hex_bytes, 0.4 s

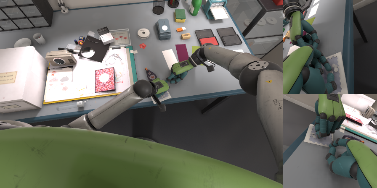R 184 694 369, -14 94 -32, -98 -17 -9, 0, tips 32 78 94, 29 110 121, 6 40 64, -10 38 59, -22 37 55. L 99 686 294, 1 100 2, -79 3 -61, 0, tips 18 -36 107, 19 -56 108, 7 -44 70, -10 -41 61, -22 -40 56. Camera 681, 0 92 40, 100 0 0

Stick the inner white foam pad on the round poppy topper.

800800800800800800FFF8008008008007FC80A8008008008008008008008008008018017BE800800800FFF800800800800800800800800800800800800800800800
